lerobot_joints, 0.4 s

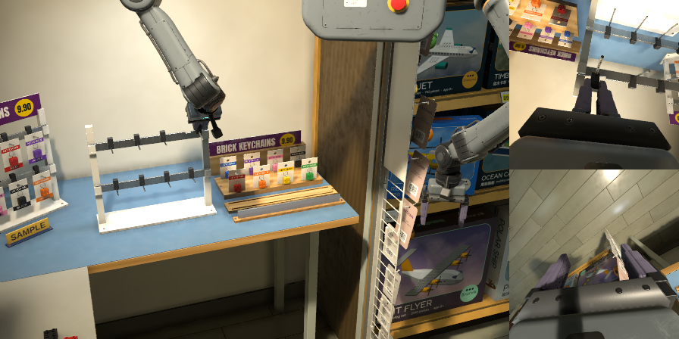R joints -46 26 -22 102 0 -50 34, 50 -240 100, 0 0 -100, 0 100 0, 94. L joints -53 81 -52 122 76 -31 67, 142 487 322, 64 34 -69, -47 89 0, 15. Torso joints 746. Base. Camera -1506 30 992, 89 16 -44, 17 -99 -1
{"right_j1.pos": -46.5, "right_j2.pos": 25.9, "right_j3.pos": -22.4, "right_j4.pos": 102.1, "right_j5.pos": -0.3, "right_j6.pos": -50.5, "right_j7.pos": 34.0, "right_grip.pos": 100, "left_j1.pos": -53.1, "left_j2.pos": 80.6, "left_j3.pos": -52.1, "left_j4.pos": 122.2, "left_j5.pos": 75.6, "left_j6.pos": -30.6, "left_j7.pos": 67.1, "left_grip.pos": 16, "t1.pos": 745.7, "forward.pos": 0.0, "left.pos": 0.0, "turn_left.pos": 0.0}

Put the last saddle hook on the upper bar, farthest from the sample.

{"right_j1.pos": -46.4, "right_j2.pos": 25.8, "right_j3.pos": -22.4, "right_j4.pos": 101.9, "right_j5.pos": -0.2, "right_j6.pos": -50.4, "right_j7.pos": 34.0, "right_grip.pos": 100, "left_j1.pos": -49.9, "left_j2.pos": 87.2, "left_j3.pos": -52.5, "left_j4.pos": 117.7, "left_j5.pos": 68.8, "left_j6.pos": -32.6, "left_j7.pos": 79.6, "left_grip.pos": 0, "t1.pos": 746.3, "forward.pos": -0.1, "left.pos": 0.0, "turn_left.pos": 0.0}
